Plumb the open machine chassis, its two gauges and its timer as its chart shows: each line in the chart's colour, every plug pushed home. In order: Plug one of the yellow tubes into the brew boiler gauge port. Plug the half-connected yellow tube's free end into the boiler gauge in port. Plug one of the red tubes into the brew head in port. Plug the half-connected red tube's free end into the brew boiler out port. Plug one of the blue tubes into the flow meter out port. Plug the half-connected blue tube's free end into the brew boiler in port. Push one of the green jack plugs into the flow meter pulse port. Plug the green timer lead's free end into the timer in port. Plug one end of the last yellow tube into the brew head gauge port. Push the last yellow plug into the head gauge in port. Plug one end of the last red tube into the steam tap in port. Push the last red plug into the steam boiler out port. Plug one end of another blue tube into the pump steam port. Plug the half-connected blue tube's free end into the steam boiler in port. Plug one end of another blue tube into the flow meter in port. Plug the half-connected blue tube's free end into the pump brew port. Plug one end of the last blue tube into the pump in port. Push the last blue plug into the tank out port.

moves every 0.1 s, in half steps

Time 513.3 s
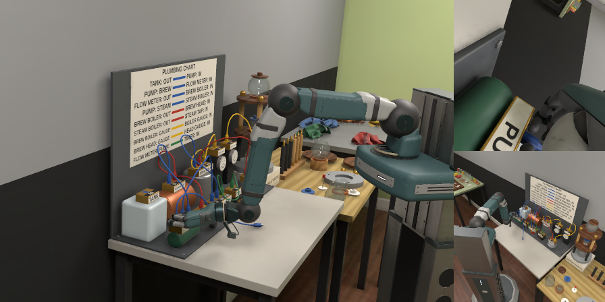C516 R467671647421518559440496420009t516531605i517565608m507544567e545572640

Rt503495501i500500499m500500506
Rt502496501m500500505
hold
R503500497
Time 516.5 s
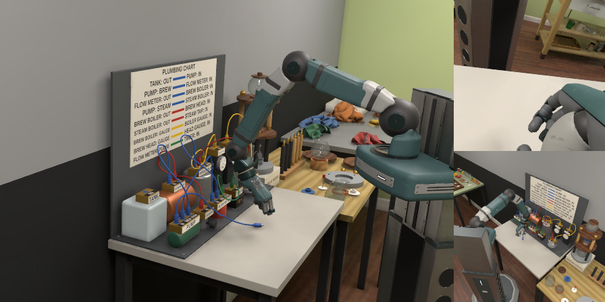C516 R541681691517593533556519419011t518529606i518565608m507544574e557552675

R463558512495496492500
R479550505
R491538501500498500500
R496522499
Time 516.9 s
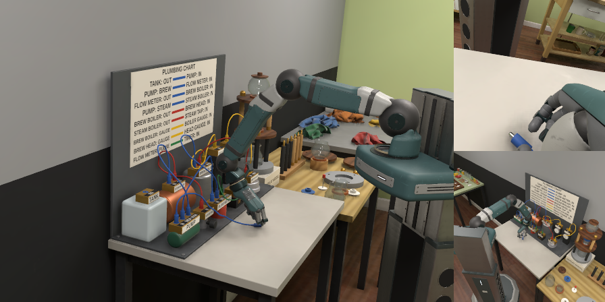C516 R537691693520593532557515420011t518529606i518565608m507544574e554566676

R498510499
hold
hold
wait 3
R501498503
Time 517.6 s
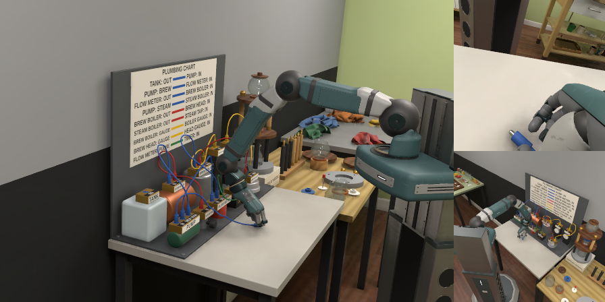C516 R536692693519593532557516420011t518529606i518565608m507544574e553567676

hold
hold
hold
R500508500500498500500t500498500i500502500
